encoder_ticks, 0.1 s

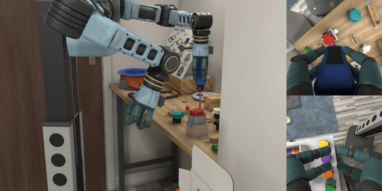R joints 40 97 -70 134 -95 89 116, 202 -375 195, -43 -10 -90, -23 97 0, 9, tips 19 -13 109, 19 12 109, -19 13 109, -19 -13 109. L joints 77 35 -84 105 -101 91 148, 443 92 247, 1 0 -100, 20 98 0, 32, tips 19 25 130, 19 -24 130, -19 -25 130, -19 26 131. Torso joints 828. Base. Camera 293 -1351 575, -6 96 -28, 100 6 -1
2503,3155,1256,3571,963,3055,3362,9,19,-13,109,19,12,109,-19,13,109,-19,-13,109,2925,2444,1092,3241,899,3082,3729,32,19,25,130,19,-24,130,-19,-25,130,-19,26,131,828,0,0,2048

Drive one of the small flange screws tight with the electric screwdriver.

2504,3153,1257,3571,964,3057,3363,9,19,-13,109,19,13,109,-19,13,109,-19,-13,109,2916,2467,1097,3251,899,3060,3716,17,18,2,123,22,12,112,-16,13,109,-16,-13,111,828,0,0,2048
